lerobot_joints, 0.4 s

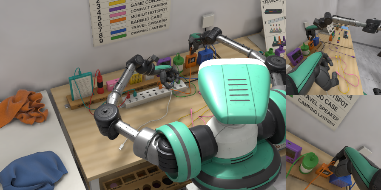R joints 95 40 -82 64 62 -49 36, 751 -262 129, 18 6 -98, 98 -6 17, 0, tips 15 38 124, 17 55 126, 6 45 63, -10 43 56, -22 41 51. L joints 90 30 -78 77 129 -67 -8, 500 -34 170, -60 -36 -71, -50 87 -1, 10, tips 17 -29 106, 17 -65 108, 7 -43 74, -10 -40 66, -22 -39 60. Torso joints 200. Base. Camera -654 649 1324, 67 -31 -67, -41 -91 1
{"right_j1.pos": 94.5, "right_j2.pos": 40.2, "right_j3.pos": -82.2, "right_j4.pos": 64.1, "right_j5.pos": 62.4, "right_j6.pos": -49.0, "right_j7.pos": 36.3, "right_grip.pos": 0, "right_thumb_x.pos": 15.3, "right_thumb_y.pos": 38.5, "right_thumb_z.pos": 124.0, "right_index_x.pos": 16.9, "right_index_y.pos": 55.0, "right_index_z.pos": 126.0, "right_middle_x.pos": 6.4, "right_middle_y.pos": 44.7, "right_middle_z.pos": 62.8, "right_ring_x.pos": -9.9, "right_ring_y.pos": 43.4, "right_ring_z.pos": 55.6, "right_little_x.pos": -21.7, "right_little_y.pos": 41.3, "right_little_z.pos": 50.8, "left_j1.pos": 90.3, "left_j2.pos": 30.2, "left_j3.pos": -77.7, "left_j4.pos": 77.0, "left_j5.pos": 128.9, "left_j6.pos": -66.7, "left_j7.pos": -7.5, "left_grip.pos": 11, "left_thumb_x.pos": 17.2, "left_thumb_y.pos": -28.9, "left_thumb_z.pos": 106.3, "left_index_x.pos": 17.4, "left_index_y.pos": -65.4, "left_index_z.pos": 107.9, "left_middle_x.pos": 6.5, "left_middle_y.pos": -43.3, "left_middle_z.pos": 73.8, "left_ring_x.pos": -9.7, "left_ring_y.pos": -40.1, "left_ring_z.pos": 65.9, "left_little_x.pos": -21.7, "left_little_y.pos": -39.0, "left_little_z.pos": 59.6, "t1.pos": 199.7, "forward.pos": 0.0, "left.pos": 0.0, "turn_left.pos": 0.0}

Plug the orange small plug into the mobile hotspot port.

{"right_j1.pos": 95.7, "right_j2.pos": 39.9, "right_j3.pos": -84.4, "right_j4.pos": 63.3, "right_j5.pos": 63.8, "right_j6.pos": -48.5, "right_j7.pos": 36.3, "right_grip.pos": 0, "right_thumb_x.pos": 18.8, "right_thumb_y.pos": 59.6, "right_thumb_z.pos": 115.3, "right_index_x.pos": 20.5, "right_index_y.pos": 30.8, "right_index_z.pos": 115.0, "right_middle_x.pos": 6.3, "right_middle_y.pos": 44.9, "right_middle_z.pos": 63.4, "right_ring_x.pos": -10.0, "right_ring_y.pos": 43.7, "right_ring_z.pos": 55.4, "right_little_x.pos": -21.3, "right_little_y.pos": 41.0, "right_little_z.pos": 51.4, "left_j1.pos": 90.4, "left_j2.pos": 29.9, "left_j3.pos": -77.7, "left_j4.pos": 76.6, "left_j5.pos": 129.0, "left_j6.pos": -66.9, "left_j7.pos": -7.6, "left_grip.pos": 11, "left_thumb_x.pos": 17.4, "left_thumb_y.pos": -28.1, "left_thumb_z.pos": 106.3, "left_index_x.pos": 17.3, "left_index_y.pos": -65.0, "left_index_z.pos": 107.8, "left_middle_x.pos": 6.5, "left_middle_y.pos": -43.8, "left_middle_z.pos": 73.6, "left_ring_x.pos": -9.7, "left_ring_y.pos": -39.7, "left_ring_z.pos": 65.7, "left_little_x.pos": -21.5, "left_little_y.pos": -39.0, "left_little_z.pos": 59.7, "t1.pos": 198.9, "forward.pos": 0.0, "left.pos": 0.1, "turn_left.pos": 0.0}
